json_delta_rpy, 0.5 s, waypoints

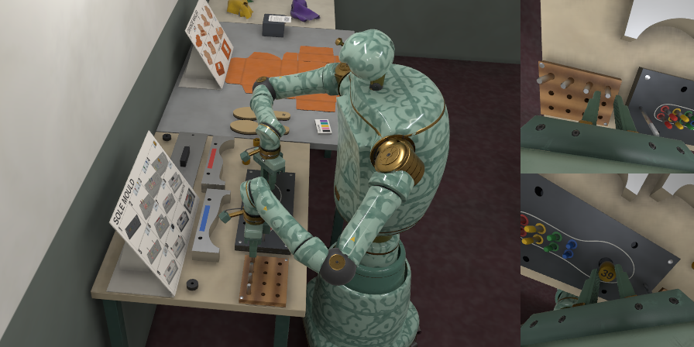R 368 -81 68, 0 0 -100, 48 -88 0, 28. L 453 216 70, 0 0 -100, -20 -98 0, 24. Base. Camera 632 1392 1262, -13 -78 -61, -99 13 4

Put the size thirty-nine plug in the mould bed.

{"right": {"position": {"x": -2.8, "y": 1.9, "z": -3.6}, "rotation": {"roll": 0.2, "pitch": 0.0, "yaw": -0.1}, "grip": 0.00}, "left": {"position": {"x": -0.2, "y": -0.5, "z": 0.2}}, "base": {"forward": 0.2, "left": -0.1, "turn_left": 0.0}}
